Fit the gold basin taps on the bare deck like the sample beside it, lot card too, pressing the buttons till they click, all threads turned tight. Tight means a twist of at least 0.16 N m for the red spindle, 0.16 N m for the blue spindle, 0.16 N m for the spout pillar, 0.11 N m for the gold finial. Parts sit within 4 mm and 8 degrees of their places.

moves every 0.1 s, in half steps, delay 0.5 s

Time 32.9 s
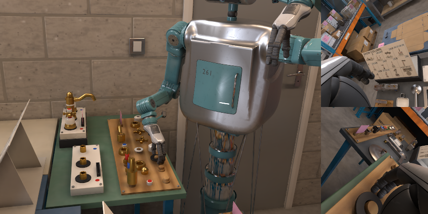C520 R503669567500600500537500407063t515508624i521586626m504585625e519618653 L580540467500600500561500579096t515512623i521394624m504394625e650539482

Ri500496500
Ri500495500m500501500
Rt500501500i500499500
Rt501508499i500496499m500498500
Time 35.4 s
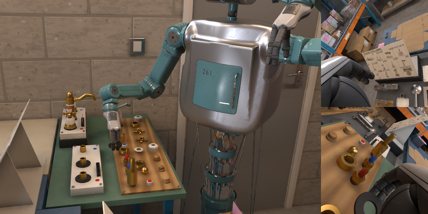C520 R455656570501600500517500401051t515513624i521578625m504579625e494615646 L580540467500600500561500579096t515512623i521394624m504394625e650539482

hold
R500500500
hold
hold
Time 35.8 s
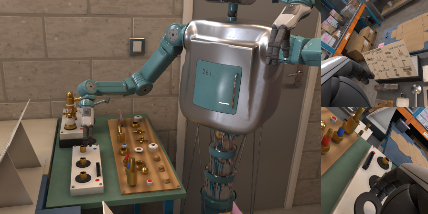C520 R429653571501600500506500400051t515513624i521578625m504579625e480609638 L580540467500600500561500579096t515512623i521394624m504394625e650539482

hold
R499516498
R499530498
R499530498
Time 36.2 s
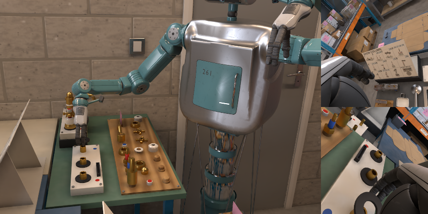C520 R424653572500600500504500400051t515513624i521578625m504579625e477607637 L580540467500600500561500579096t515512623i521394624m504394625e650539482

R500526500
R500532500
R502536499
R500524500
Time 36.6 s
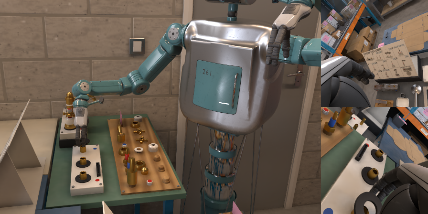C520 R424655572500600500504500400051t515513624i521578625m504579625e478608636 L580540467500600500561500579096t515512623i521394624m504394625e650539482

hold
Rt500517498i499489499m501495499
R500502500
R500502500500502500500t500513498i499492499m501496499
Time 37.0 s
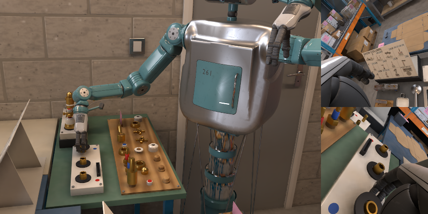C520 R424662572500600500504500400051t515513624i521578625m504579625e478608635 L580540467500600500561500579096t515512623i521394624m504394625e650539482

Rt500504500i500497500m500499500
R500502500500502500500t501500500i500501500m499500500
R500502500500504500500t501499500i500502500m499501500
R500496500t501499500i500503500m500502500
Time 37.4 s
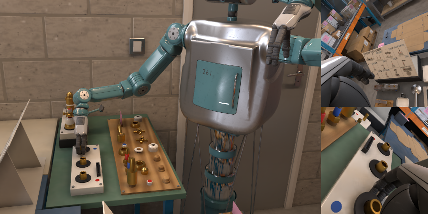C520 R424664571500600500504500400051t515513624i521578625m504579625e479609634 L580540467500600500561500579096t515512623i521394624m504394625e650539482

R500472500500500500500t501498500i500503500m500503500
R506446500500496500500t500495500i500506500m500506500
R538450507500500500500t500496500
R574472516502508499500t500498500e553524549
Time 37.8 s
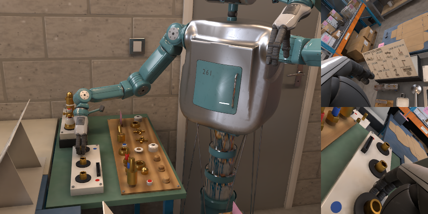C520 R424664571500600500502500400053t515511624i522579625m504579625e479609634 L580540467500600500561500579096t515512623i521394624m504394625e650539482

R605498521502512499500e583534558
R619514525500514500500e599532560
R626520527499514498500e610526558
R621518525499512498500
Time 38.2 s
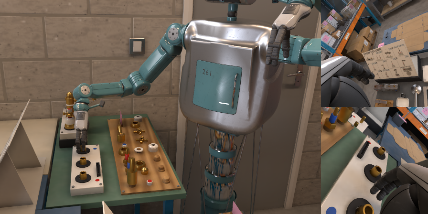C520 R425656572500600500503500400061t515508624i522584625m504584625e479608636 L579540467500600500561500579096t515512623i521394624m504394625e650539482

R598514519500510500500
R571512513500508500500
R538508507
hold
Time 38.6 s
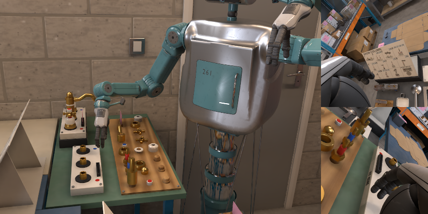C520 R448657576500600500493500400064t515507624i522586625m504586625e494614648 L580540467500600500561500579096t515512623i521394624m504394625e650539482

hold
hold
R502520499t500501500
R502538499t500506500i499497500m500498500
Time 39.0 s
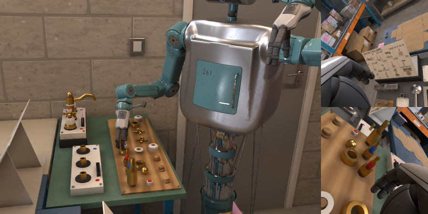C520 R467659580500600500486500401064t515507624i522586625m504586625e514616656 L580540467500600500561500579096t515512623i521394624m504394625e650539482

R500542500t500502500i500498500
R499534498t500506500i500496500
R500520500t500499500i500499500
Ri500501500
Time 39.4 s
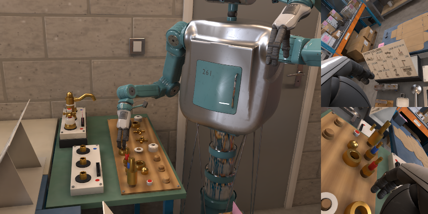C520 R467660580500600500486500401064t515507624i522586625m504586625e516616657 L580540467500600500561500579096t515512623i521394624m504394625e650539482

Ri500501500
hold
Rt500503500i500497500m500497500
Rt500505500i500495500m500495500
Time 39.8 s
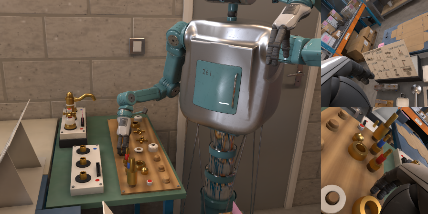C520 R467668580500600500486500401057t515512624i521583625m504584625e517617656 L580540467500600500561500579096t515512623i521394624m504394625e650539482

Rt500505500i500495500
Rt500505500i500495500m500495500
Rt500504500i500495500m500495500
Rt500504500i500495500m500495500
Rt500499500i500498500m500498500
Rt500505500i500497500
